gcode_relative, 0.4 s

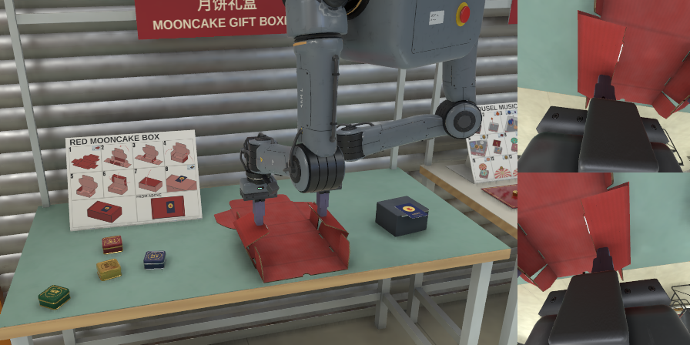R 244 -27 117, 0 0 -100, -44 -90 0, 0. L 327 145 117, 0 0 -100, -44 -90 0, 0. Base. Camera -644 973 775, 70 -60 -37, -65 -76 -1

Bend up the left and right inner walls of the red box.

T1 G91 G1 X-18.0 Y-36.0 Z39.2
T2 G91 G1 X18.2 Y35.9 Z40.2 A0.0 B0.0 C0.0 S1.0
